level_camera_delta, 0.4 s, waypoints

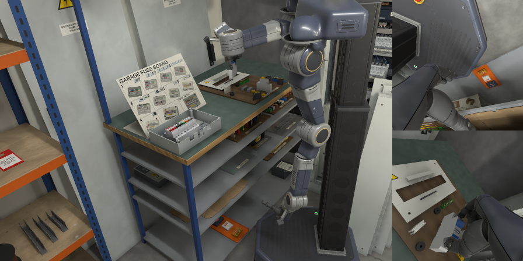R 137 583 1681, 10 99 -4, 39 0 92, 26, tips 15 18 124, 15 72 125, 7 45 62, -10 42 56, -22 42 51. L 231 1104 1115, -59 38 72, -50 -87 5, 96, tips 15 12 123, 21 -106 124, 4 -106 125, -13 -107 122, -28 -104 102. Base. Camera 1616, -5 50 87, 99 10 0

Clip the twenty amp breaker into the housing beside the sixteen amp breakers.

R478499462500450500485t501516497i502485497m500499501r500500500l501500500 L500500500500500500500 B500500500
